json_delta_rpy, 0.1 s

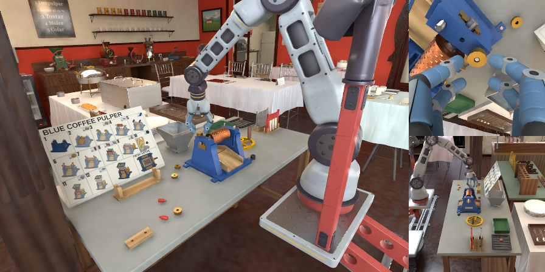R 820 41 189, 19 -18 -97, 69 72 0, 32, tips 18 -24 147, 18 24 147, -18 24 146, -18 -24 146. Base. Camera 107 699 550, 67 -64 -38, -70 -71 -3

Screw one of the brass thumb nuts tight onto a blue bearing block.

{"arm": {"position": {"x": 1.0, "y": 3.0, "z": -0.2}, "rotation": {"roll": 0.0, "pitch": 0.1, "yaw": 9.1}}}
